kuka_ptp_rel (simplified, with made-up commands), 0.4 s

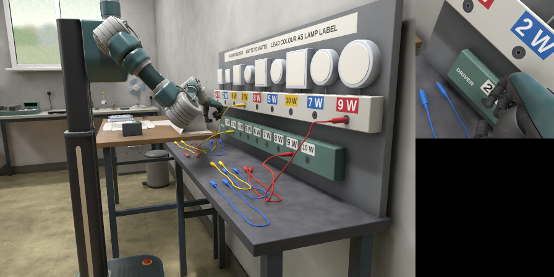R joints 39 16 -69 110 7 -75 56, 484 130 904, 16 13 -98, 92 35 19, 10, tips 18 30 106, 17 65 108, 6 44 74, -10 40 66, -21 40 60. Torso joints 751. Base. Camera 124 -1269 1085, 22 96 -18, 97 -23 -3

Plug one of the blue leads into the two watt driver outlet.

PTP_REL {A1 -8.14, A2 -8.86, A3 2.49, A4 -7.89, A5 -11.89, A6 -0.66, A7 19.31}
GRIP(9.6)
